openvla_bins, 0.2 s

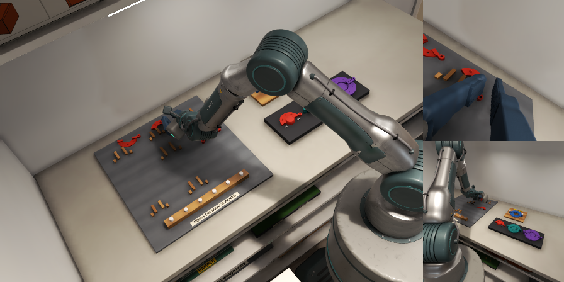R -136 -86 1381, -43 -19 88, 68 -71 18, 15. Base. Camera 1074, -11 -61 -78

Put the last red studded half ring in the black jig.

128 133 132 130 119 122 44 128 128 128
